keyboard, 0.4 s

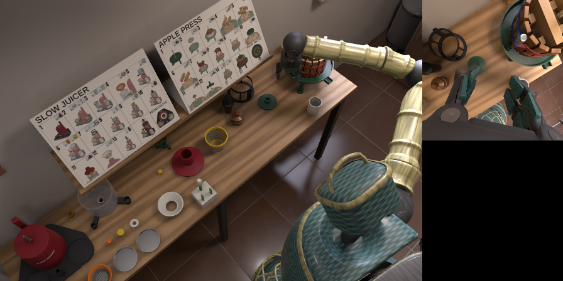R 257 1325 1082, 2 98 19, 99 0 -13, 62. Base. Camera 2323, -5 87 50, 100 5 0

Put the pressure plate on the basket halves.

> a26 f38 s12 i6 q22 j1
